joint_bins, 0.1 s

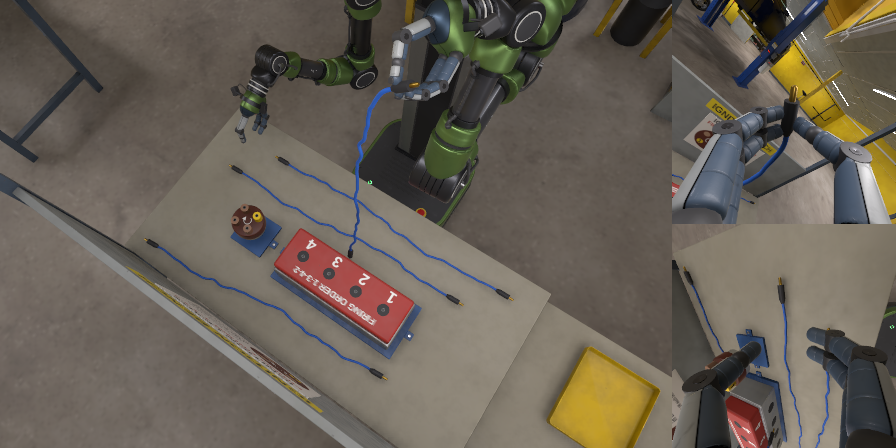R joints 29 -5 140 -152 74 -22, 484 -356 994, 43 0 -90, -90 -1 -43, 50, tips 0 -34 145, 12 33 146, -12 33 147. L joints 2 90 121 -149 91 -35, 537 171 1722, 100 -4 -3, 0 -71 70, 8, tips 0 18 143, 12 -8 146, -12 -7 146. Torso joints 586. Base. Camera 901 351 2313, -23 -23 -95, -57 82 -6

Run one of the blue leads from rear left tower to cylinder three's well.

127 128 128 127 128 129 101 128 128 128 128 128 128 128 128 128 126 128 120 127 121 123 0 128 128 128 128 128 128 128 128 128 128 128 128 128
